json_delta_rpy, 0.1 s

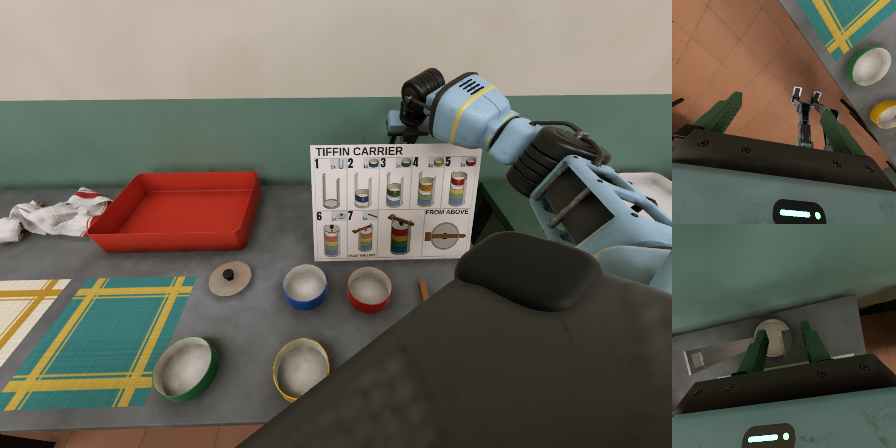R 627 -617 190, 39 -27 -88, -56 -83 1, 46. L 371 334 259, 0 0 -100, 0 -100 0, 110. Base. Head -35 45. Camera 151 -47 573, 58 -41 -71, -57 -82 0

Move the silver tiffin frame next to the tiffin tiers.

{"right": {"position": {"x": -0.3, "y": -0.7, "z": -0.4}, "grip": 0.05}}
